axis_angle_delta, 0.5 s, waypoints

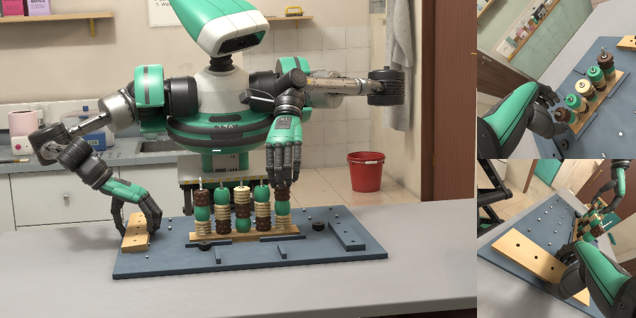R 497 -236 33, -3 8 -100, 0 100 8, 49, tips 16 15 124, 21 79 125, 4 79 125, -12 79 122, -28 76 109. L 561 82 144, -1 1 -100, -94 34 1, 43, tips 15 -18 125, 21 -75 125, 4 -76 126, -13 -76 122, -28 -78 109. Base. Camera 1998 -119 490, -98 8 -20, 9 99 -5

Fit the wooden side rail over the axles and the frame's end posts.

right position: -0.1 0.1 0.3; gripper: 3.5; thumb: 0.1 1.6 -0.3; index: 0.0 -1.0 -0.1; middle: 0.0 -0.5 -0.1; ring: 0.0 -0.2 0.0; little: 0.0 0.0 0.0
left position: -0.1 0.1 1.0; rotation: 0.59 0.71 -0.38 0.1; gripper: 4.2; thumb: 0.0 -0.1 -0.1; index: 0.0 0.1 0.1; middle: 0.0 0.0 0.0; ring: 0.0 0.0 0.0; little: 0.0 0.0 0.0
base: 0.0 0.0 0.0
